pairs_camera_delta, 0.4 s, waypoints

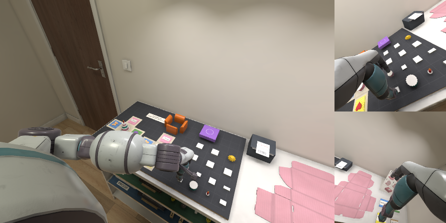R 695 112 166, 0 80 60, 63 -47 62, 119, tips 21 -14 152, 30 130 154, 6 130 155. L 79 274 718, 0 80 61, -50 53 -69, 40, tips 21 -16 153, 21 -99 155, 9 -54 93. Base. Head 39 37. Camera 723, 0 -80 -60

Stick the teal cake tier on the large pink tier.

R: position x=+0 y=+0 z=+0 rotation rx=+0.1 ry=+0.0 rz=+0.0 thumb thumb_x=+0 thumb_y=+0 thumb_z=+0 | L: position x=+41 y=+37 z=-38 rotation rx=+0.0 ry=+0.0 rz=+0.2 grip=-1 thumb thumb_x=+0 thumb_y=+0 thumb_z=+0 index index_x=+0 index_y=+0 index_z=+0 middle middle_x=+0 middle_y=+0 middle_z=+0 | base forward=+0 left=+0 turn_left=+0.0
